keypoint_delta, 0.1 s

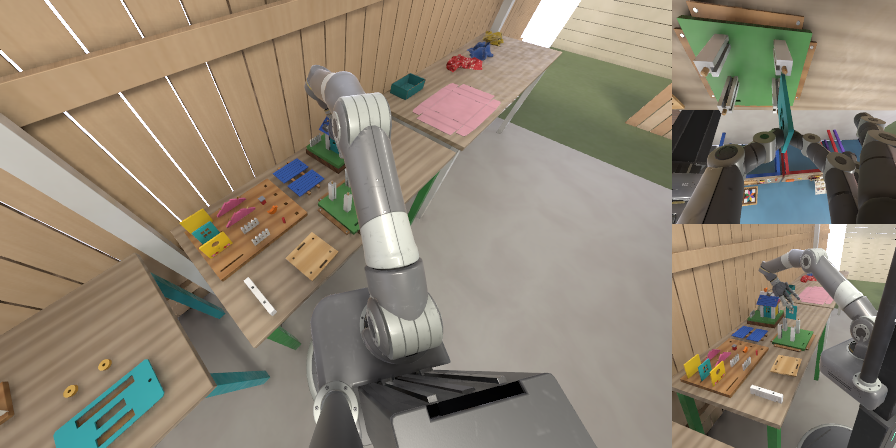R 84 596 694, 49 83 -28, 64 -12 76, 0, tips 0 -10 175, 30 99 175, 0 12 177, -30 95 176. Base. Camera 813, 0 84 54, 100 0 0

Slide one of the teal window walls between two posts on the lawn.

R504502496493503500499502506t500524487i500500500m500458473r500500500 B500500500
